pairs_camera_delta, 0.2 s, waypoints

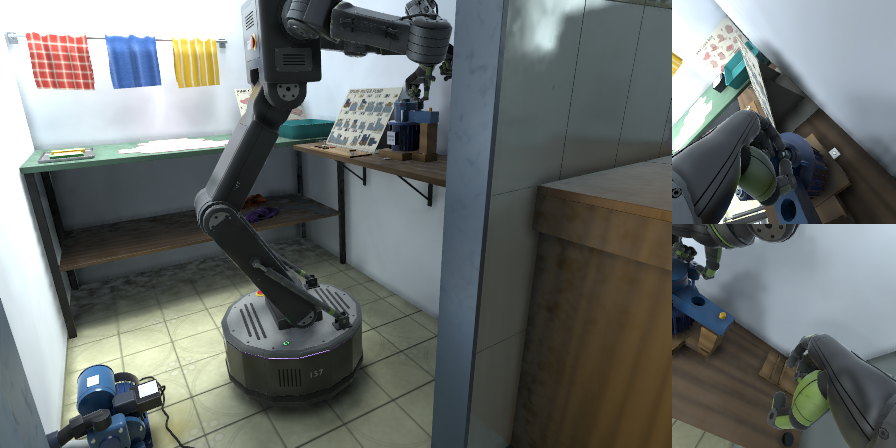R 323 -439 1256, 3 95 32, 87 -19 46, 23, tips 17 21 106, 17 73 107, 6 44 74, -10 40 66, -21 39 60. L 322 -464 1551, 2 95 32, 39 29 -87, 5, tips 17 -32 106, 18 -61 107, 7 -44 74, -10 -40 66, -22 -39 59. Base. Camera 1027, -3 -95 -32

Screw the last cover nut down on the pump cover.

R: position x=+0 y=+0 z=+1 rotation rx=-0.1 ry=+0.0 rz=-0.1 grip=+1 thumb thumb_x=+0 thumb_y=+0 thumb_z=+0 index index_x=+0 index_y=+1 index_z=+0 middle middle_x=+0 middle_y=+0 middle_z=+0 ring ring_x=+0 ring_y=+0 ring_z=+0 little little_x=+0 little_y=+0 little_z=+0 | L: position x=+0 y=+0 z=+1 rotation rx=+0.5 ry=+14.7 rz=+5.0 grip=-5 thumb thumb_x=+1 thumb_y=-6 thumb_z=-3 index index_x=+1 index_y=+5 index_z=-2 middle middle_x=+0 middle_y=+0 middle_z=-2 ring ring_x=+0 ring_y=+0 ring_z=-3 little little_x=+1 little_y=-1 little_z=-3 | base forward=+0 left=+0 turn_left=+0.0
